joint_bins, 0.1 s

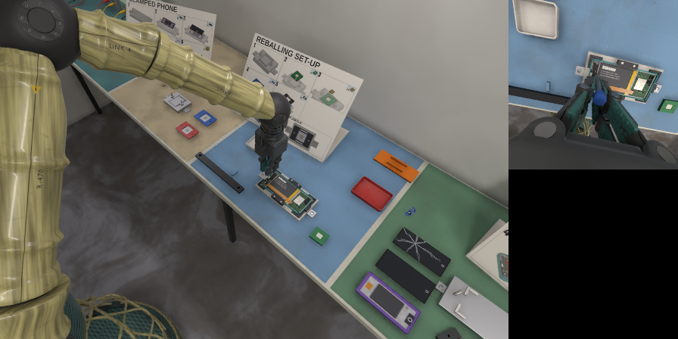R joints 135 -16 -30 103 43 -49 157, 735 -343 101, -1 0 -100, -37 -93 0, 8. Torso joints 546. Base. Camera 218 -550 856, 52 26 -81, 44 -90 -1

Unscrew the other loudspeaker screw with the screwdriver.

128 128 128 128 128 128 128 13 128 128 128 128
